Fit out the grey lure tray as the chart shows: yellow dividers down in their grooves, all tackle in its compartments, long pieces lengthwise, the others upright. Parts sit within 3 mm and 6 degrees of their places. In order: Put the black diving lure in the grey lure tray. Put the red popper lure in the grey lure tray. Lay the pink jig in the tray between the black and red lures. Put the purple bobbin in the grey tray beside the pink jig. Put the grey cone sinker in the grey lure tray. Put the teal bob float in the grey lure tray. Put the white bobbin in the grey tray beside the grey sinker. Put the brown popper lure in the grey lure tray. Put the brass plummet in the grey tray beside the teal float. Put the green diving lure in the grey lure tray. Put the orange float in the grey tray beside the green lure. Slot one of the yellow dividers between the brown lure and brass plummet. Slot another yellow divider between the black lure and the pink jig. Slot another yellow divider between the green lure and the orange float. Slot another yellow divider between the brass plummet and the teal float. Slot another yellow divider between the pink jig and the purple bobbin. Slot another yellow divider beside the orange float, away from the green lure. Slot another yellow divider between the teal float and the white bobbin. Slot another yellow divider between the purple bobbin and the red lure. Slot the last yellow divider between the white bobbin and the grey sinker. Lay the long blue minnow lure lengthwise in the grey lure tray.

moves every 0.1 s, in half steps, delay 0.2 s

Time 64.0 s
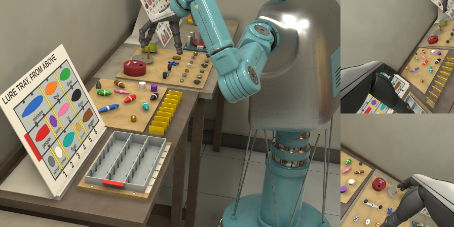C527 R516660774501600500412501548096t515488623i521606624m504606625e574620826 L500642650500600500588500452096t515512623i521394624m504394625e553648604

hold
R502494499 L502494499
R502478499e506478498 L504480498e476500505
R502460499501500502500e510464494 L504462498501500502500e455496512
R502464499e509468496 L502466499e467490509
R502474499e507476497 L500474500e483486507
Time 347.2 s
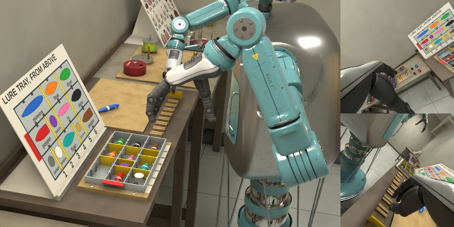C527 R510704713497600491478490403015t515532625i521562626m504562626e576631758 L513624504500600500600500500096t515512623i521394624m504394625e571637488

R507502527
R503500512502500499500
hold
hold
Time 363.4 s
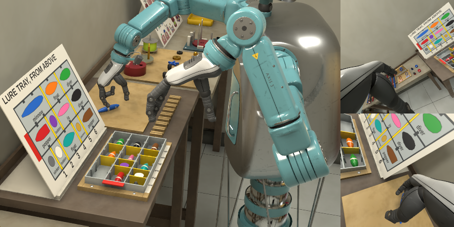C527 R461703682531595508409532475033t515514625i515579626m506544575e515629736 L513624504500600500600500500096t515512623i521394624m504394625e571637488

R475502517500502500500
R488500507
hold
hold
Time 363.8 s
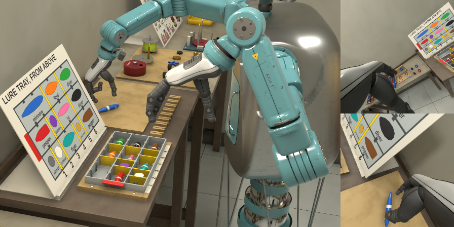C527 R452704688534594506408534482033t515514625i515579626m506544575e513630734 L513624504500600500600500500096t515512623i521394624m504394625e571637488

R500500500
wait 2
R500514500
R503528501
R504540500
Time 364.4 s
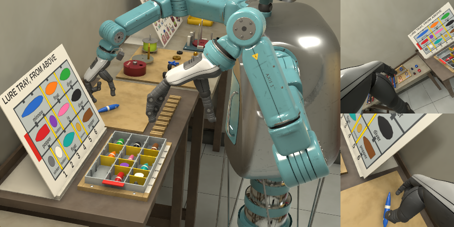C527 R451704689533594506408534482033t515514625i515579626m506544575e513630734 L513624504500600500600500500096t515512623i521394624m504394625e571637488

R506542498
R512528487
R523510478
R531502474
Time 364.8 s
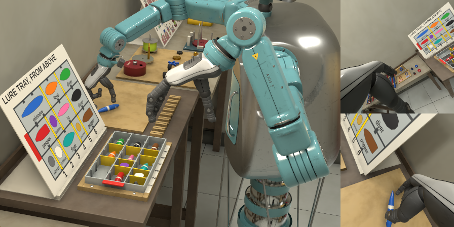C527 R452711689534594506408534482033t515514625i515579626m506544575e513634733 L513624504500600500600500500096t515512623i521394624m504394625e571637488

R535500479e505492507
R539500484
R539500489
R536500494
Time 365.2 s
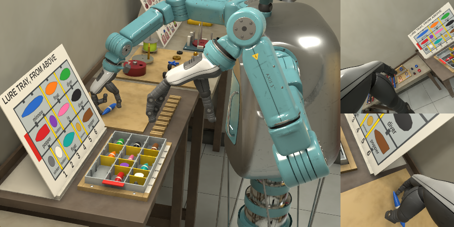C527 R458713684533594506408534482033t515514625i515579626m506544575e513634734 L513624504500600500600500500096t515512623i521394624m504394625e571637488

R530500499502500499500
R518492501503500501500
R506486500502498506500t500503500i500497500
R500482500506498515500t500509500i500491500
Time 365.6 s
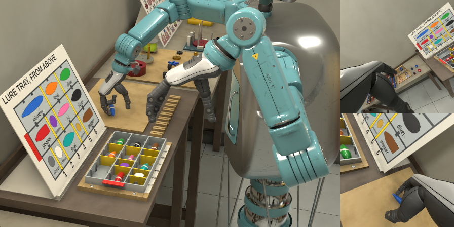C527 R465713683533594507408534483033t515514625i515579626m506544575e516633737 L513624504500600500600500500096t515512623i521394624m504394625e571637488

R499482498509498522500t500512500i500488500
R497484497511496528500t500505500i500498500
R492486497512496530500t500505499i500494499m500500499
R490490496512498530500t500502500i500496500m500499500e497500499
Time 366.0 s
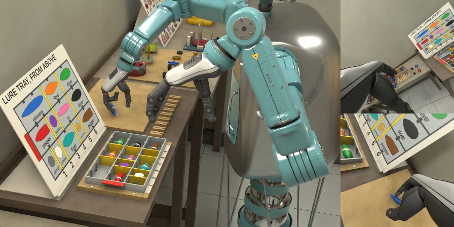C527 R466709683524597511405525483021t515521625i515571626m506544575e518632738 L513624504500600500600500500096t515512623i521394624m504394625e571637488

R489496494511498528500t500501500i500498500
R489498494508498520500t500506499i500495499m500500499
R490500497505498513500t500502500i500498500m500501500
Rt500505499i500495499m500500499
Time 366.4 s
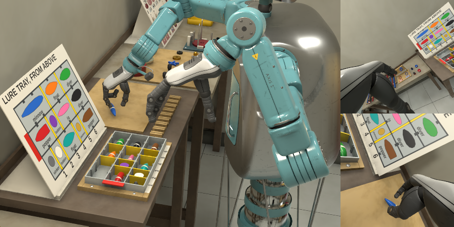C527 R463707682502598520402506482015t515525625i515567626m506543574e518632738 L513624504500600500600500500096t515512623i521394624m504394625e571637488

Rt499500500i500501500m500500501
Rt500499500
hold
Rt500499500
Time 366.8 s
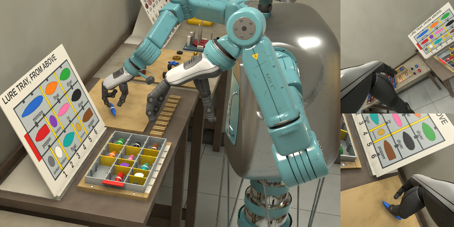C527 R461707682497597522402501481010t515529624i515564625m506543574e517633738 L513624504500600500600500500096t515512623i521394624m504394625e571637488

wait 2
R503510501500498500500
R505520502500494500500
R503530503500494500500
R501534502500496500500
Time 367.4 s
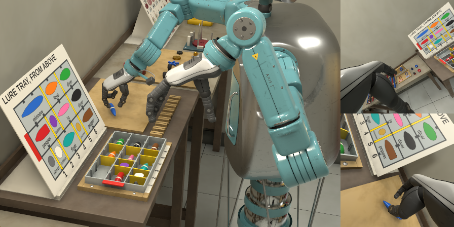C527 R462709682497597522402501480012t515527624i515565625m506544575e517634738 L513624504500600500600500500096t515512623i521394624m504394625e571637488

R502532499500496500500
R502522499
R500512500
R500504500
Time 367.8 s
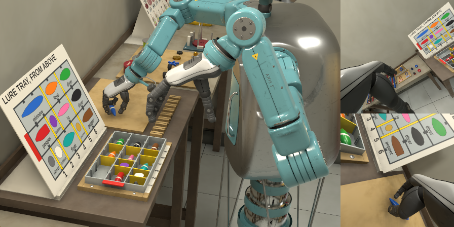C527 R462715682496597522403501477012t515527624i515565625m506544575e518637738 L513624504500600500600500500096t515512623i521394624m504394625e571637488

Rt500501500
Rt500505499i500497499m500500498
Rt501507499i501495499m500500497
Rm500500497
Rm500500497
Rt500504499i500497499m500500497
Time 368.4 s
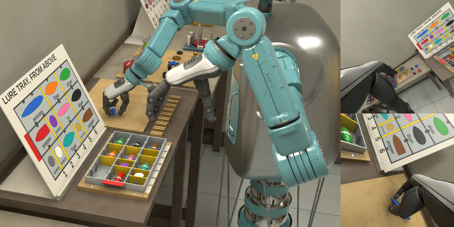C527 R462716682496597522403501477007t515531624i516562624m506544573e518638738 L513624504500600500600500500096t515512623i521394624m504394625e571637488

R498502501m500500497
Ri500498500m500500497
Rt500501500i500500501m500500497
Rt500498501i499502501m500500497
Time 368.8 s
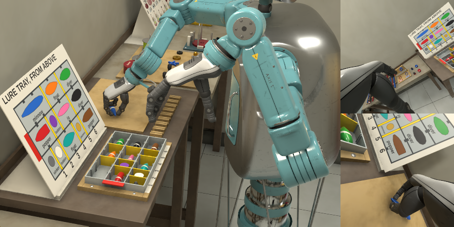C527 R462716682496597522403501477001t515535623i516558623m507544569e518638738 L513624504500600500600500500096t515512623i521394624m504394625e571637488

Rt500499501m500500499
Rt500501500i499501500
Rt500502500i500498500
Rt500503499m500500499
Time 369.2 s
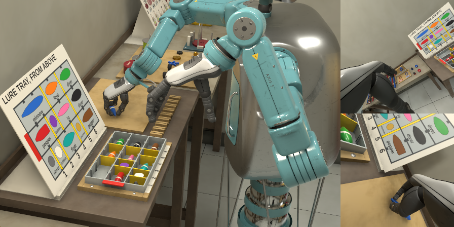C527 R462716682496597522403501477001t515535623i516559624m507544566e518638738 L513624504500600500600500500096t515512623i521394624m504394625e571637488

Rt501504499i501496499
Rt501504499m500501498
Rm500501498
Rt500502500
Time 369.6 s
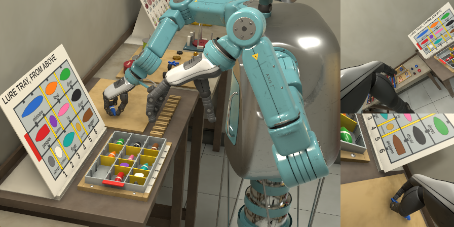C527 R462716682495597522403501477000t515536623i516558624m507544565e518638738 L513624504500600500600500500096t515512623i521394624m504394625e571637488

Rt500503499i500496499
hold
Rm500500499
hold
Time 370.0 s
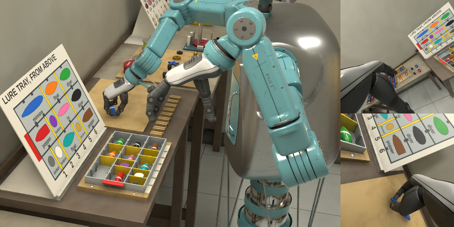C527 R462716682495597522403501477000t516537623i516558624m507545564e518638738 L513624504500600500600500500096t515512623i521394624m504394625e571637488

R500500500
Rt500504499
hold
Rt500501500i500499500m500500501
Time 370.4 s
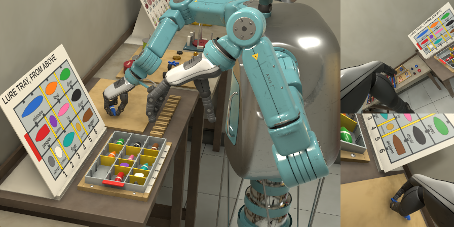C527 R462716682496597522403501477000t515537623i516557624m507545563e518638738 L513624504500600500600500500096t515512623i521394624m504394625e571637488

Rt500499500i500500501m500500502
Rm500499503
Rt500501500i500499500m500499503
Rt501503500m500500503
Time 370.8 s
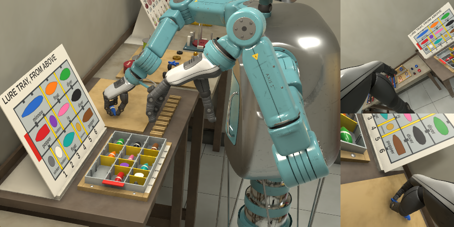C527 R462716682496597522403501477000t515536623i516557624m507545563e518638738 L513624504500600500600500500096t515512623i521394624m504394625e571637488

Rt501504499i500498499m500500501
Rt501502500i500500499
Rt500502500i500499500m500500501
R500500500
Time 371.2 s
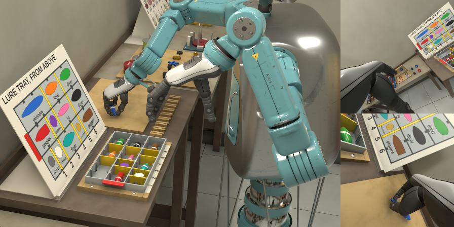C527 R462716682496597522403501477000t515536624i516557625m507544567e518638738 L513624504500600500600500500096t515512623i521394624m504394625e571637488

hold
hold
Rt500503499i500497499
hold
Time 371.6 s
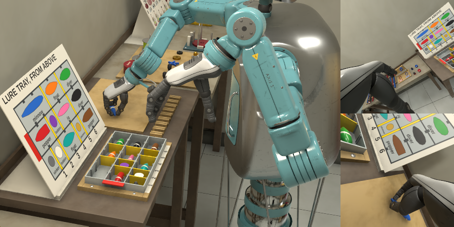C527 R462716682496597522403501477000t515536624i516557625m507544568e518638738 L513624504500600500600500500096t515512623i521394624m504394625e571637488

R501498502
R501488502
R501474497
R503452492e499470503
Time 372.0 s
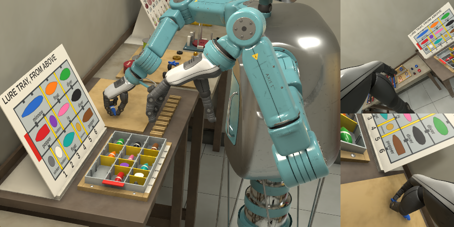C527 R462715683496597522403501477000t515536624i516557625m507544568e518638738 L513624504500600500600500500096t515512623i521394624m504394625e571637488

R508436482498502501500
R522442454496506502500
R538460424496510500500
R544478406493514499500
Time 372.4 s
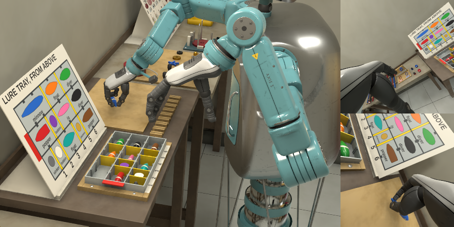C527 R463705680495598521403500478000t515536624i516557625m507544568e518633739 L513624504500600500600500500096t515512623i521394624m504394625e571637488

R544492402494514500500e443514428
R538500398494514500500e441518414
R528500394492514501500t501504499i501496499m500500499e445522402
R514500393492514501500t501505499i501495499e452524399
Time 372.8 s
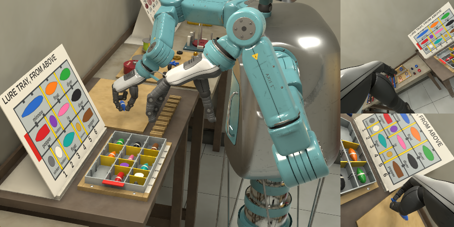C527 R473701660497598517401499487000t515536624i516557625m507544568e509634728 L513624504500600500600500500096t515512623i521394624m504394625e571637488

R504500393492514501500t501506498m500500498e460522393
R493500393492514501500t500506498i501494498m500500497e469520394
R486500393492514501500e478518394
R478500394493514503500t500506499i501493498m500501498e487518395
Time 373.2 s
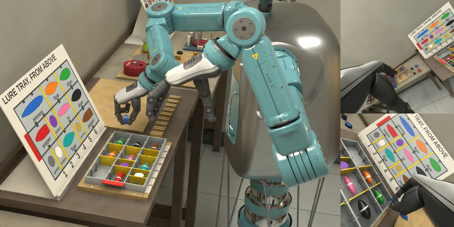C527 R475701637498599512400498498000t516537624i516557625m507544566e498639707 L513624504500600500600500500096t515512623i521394624m504394625e571637488

R474500394493514503500t501507498e494512396
R470500396493514503500
R468500396491514504500e512524398
R466500397492514506500e523530398
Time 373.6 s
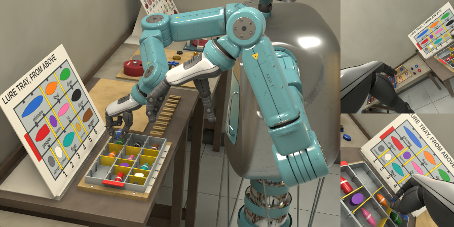C527 R470701614498600507400497509000t515537624i516557625m507545564e495642684 L513624504500600500600500500096t515512623i521394624m504394625e571637488

R466502402493512505500
R471506414495510504500
R476510432495506504500
R483512457
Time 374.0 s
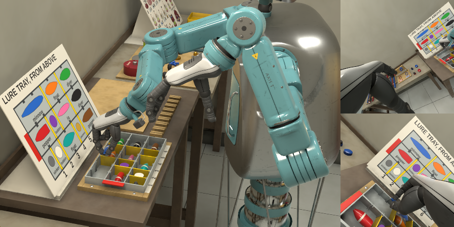C527 R463701592496600503402496519000t515537624i516557625m507545564e499646661 L513624504500600500600500500096t515512623i521394624m504394625e571637488

R489512479
R494508492t501505499i501494498m500500499
Rt500503500i500496499m500499501
Ri500497499m499499502
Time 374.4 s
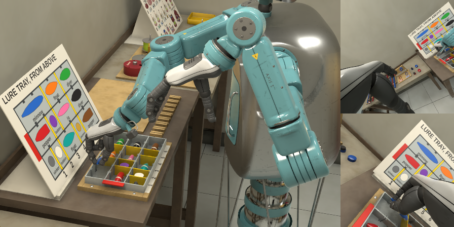C527 R461704584495600501402495521000t515537624i516557625m507545564e504647650 L513624504500600500600500500096t515512623i521394624m504394625e571637488

Rm499499503
Rm500500503
hold
hold
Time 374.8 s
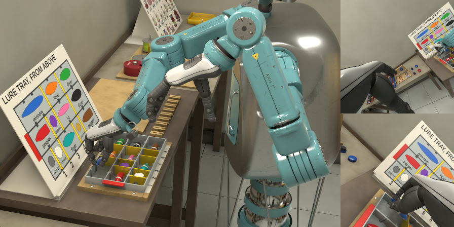C527 R460704584495600501402495521000t515537625i516557625m506544566e504648649 L513624504500600500600500500096t515512623i521394624m504394625e571637488

R500512500500504500500
R500524500500506500500
R501534497500506500500e517528489
R501536497500506500500e521534487
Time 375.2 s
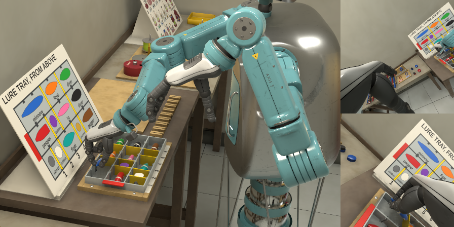C527 R460705584495600501403495522000t515537625i516557625m507544567e505648649 L513624504500600500600500500096t515512623i521394624m504394625e571637488

R502532499e516526491
R500522500
hold
hold
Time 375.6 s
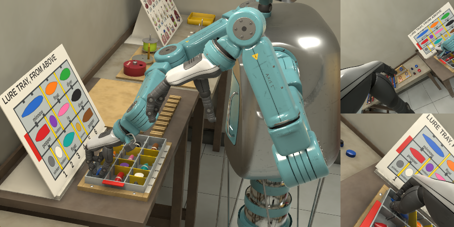C527 R461712584495600502403495526000t515537625i516557625m507544567e508654646 L513624504500600500600500500096t515512623i521394624m504394625e571637488

hold
Rt500502499i500498499
Rt501500500i500499500
Rt500499500i500501500
Rt500498500i500502500
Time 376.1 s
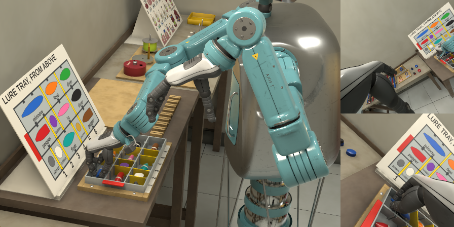C527 R461713584495600502403494526000t515537625i516557625m507544567e509654646 L513624504500600500600500500096t515512623i521394624m504394625e571637488

Rt500498500i500503500
Rt500498500
Rt500498500i500501500m500500502
Rm500499504
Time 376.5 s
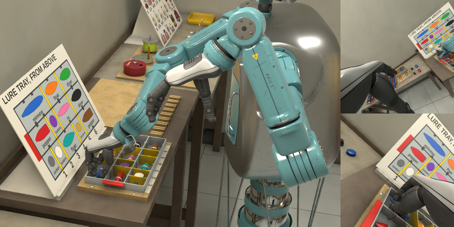C527 R461713584495600502403494525001t515535625i516559625m507544567e509654646 L513624504500600500600500500096t515512623i521394624m504394625e571637488

hold
Rm500499503
Rm499500502
hold
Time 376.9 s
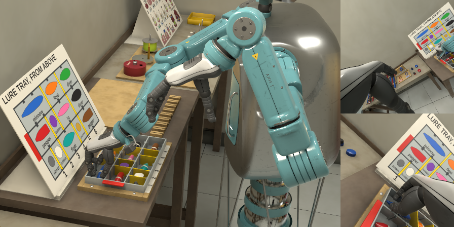C527 R460713584495600502403494526003t515533625i516560625m507543571e509654646 L513624504500600500600500500096t515512623i521394624m504394625e571637488

hold
R500486500t500494500i499505500m500500501
R501472502500498500500t500486499i499511500
R498468505501490502500t500483499i499516500m500500501
R495474509500480504500t500486500i500514500m500500501
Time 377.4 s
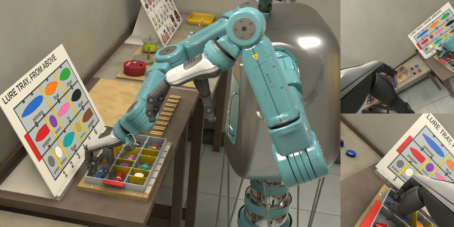C527 R461712584495600502403495526005t515532625i516561625m506543573e508654646 L513624504500600500600500500096t515512623i521394624m504394625e571637488

R496484510500470504500t500493500i500508500
R494492511500466504500
R494496511500464506500
R495498513500462506500
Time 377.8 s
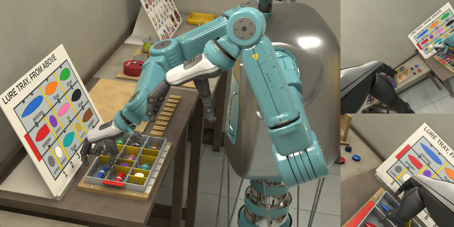C527 R460706585492600500401492509030t515515624i515578625m506543574e504652654 L513624504500600500600500500096t515512623i521394624m504394625e571637488

R495500513500462506500e490514554
R494500511499464507500
R496500510498464505500
R495500513498462505500
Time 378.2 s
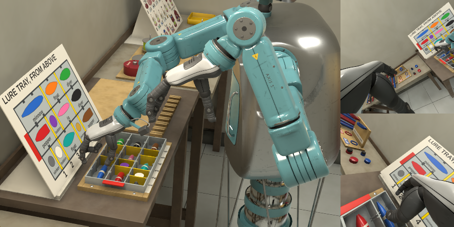C527 R458706588487599498403487482030t515515624i515578625m506543574e500653665 L513624504500600500600500500096t515512623i521394624m504394625e571637488

R493500514498462505500
R493500514496464506500
R494500511496464506500
R495500513496462506500e494486544
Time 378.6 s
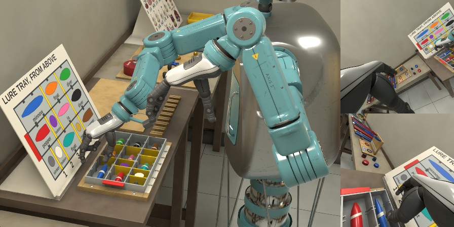C527 R457706590484598492412482456030t515515624i515578625m506543574e499654676 L513624504500600500600500500096t515512623i521394624m504394625e571637488

R495500513495464504500e493482540
R494502511497468503500
R495502509497476503500
R495500509496484502500
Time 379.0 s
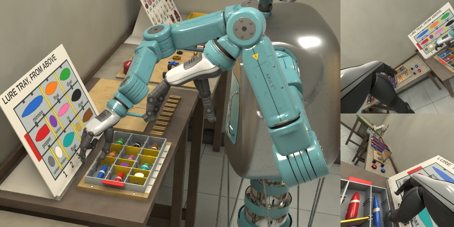C527 R456706592483597485427477435030t515515624i515578625m506543574e497651685 L513624504500600500600500500096t515512623i521394624m504394625e571637488

R498500505
R497500503500498500500
hold
hold
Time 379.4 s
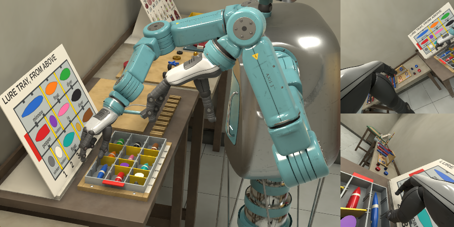C527 R455706594484597481434475429030t515515624i515578625m506543574e497650689 L513624504500600500600500500096t515512623i521394624m504394625e571637488

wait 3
R502502499
hold
R502502499
hold
hold
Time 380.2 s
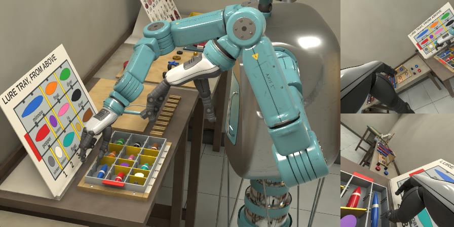C527 R455706594483597482434475429030t515515624i515578625m506543574e497650689 L513624504500600500600500500096t515512623i521394624m504394625e571637488

R500484500t500498500i500503500
R501464502502498499500t500492500i500508500
R502438506503496497500t500487500i500513500
R505416511505494496500t500483500i500516500
R512404523507494495500t501486500i500516499e489420526
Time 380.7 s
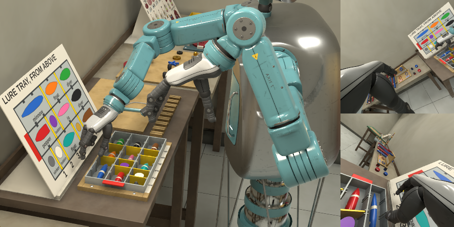C527 R455703594484597482435476428035t515513624i515581626m506543574e496648690 L513624504500600500600500500096t515512623i521394624m504394625e571637488

R520406537506492493500t500486499i500513498e496420538
R532426558506492493500t500490499i500508498e506436558
R545450577508492493500
R552476589508492493500
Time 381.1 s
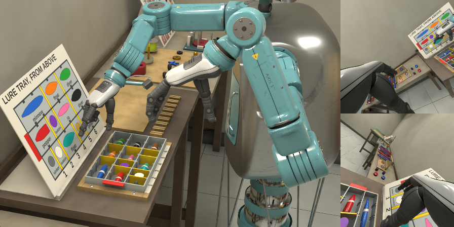C527 R458684599488598485437481424064t515493624i515601625m506543574e495633695 L513624503500600500600500500096t515512623i521394624m504394625e571637488

R553492593508492494500
R554500595508492494500
R554502595510492492500e543482584
R555502596510492492500e550482579
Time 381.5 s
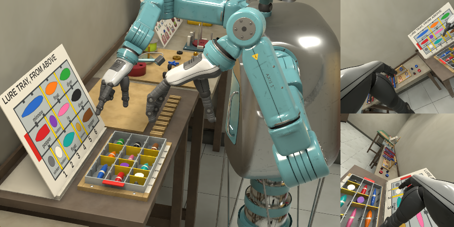C527 R468677616492599489441487420071t515488623i515605624m506543574e499626713 L513624504500600500600500500096t515512623i521394624m504394625e571637488

R554502595508492494500e558486582
R554502595508492494500
R553502593508492494500
R545502579508494494500
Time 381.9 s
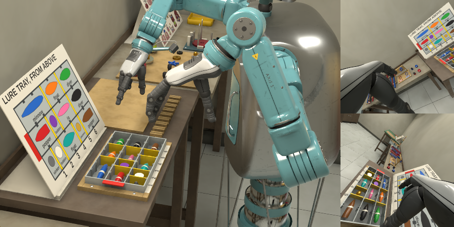C527 R480677636496600495446494416071t515488623i515605624m506543574e510623730 L513624504500600500600500500096t515512623i521394624m504394625e571637488

R537502563507496495500
R524502542
R513502527
R507502512
